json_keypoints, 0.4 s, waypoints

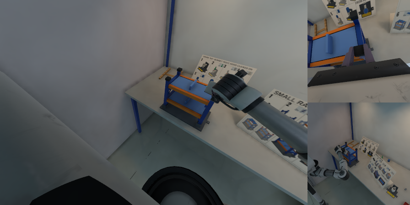R 732 -24 300, 74 -2 -67, -12 -99 -10, 28. Base. Head 32 46. Camera 239 42 641, 59 36 -72, 52 -85 0
{"arm": {"points": [642.7, -21.6, 380.4, 734.8, -0.2, 302.6, 729.1, -47.7, 297.7]}, "base": [0.0, 0.0, 0.000], "head": [0.551, 0.800]}

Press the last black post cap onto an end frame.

{"arm": {"points": [636.1, -13.2, 362.0, 732.0, -12.7, 289.2, 729.7, -32.8, 288.8]}, "base": [0.2, 0.0, 0.000]}
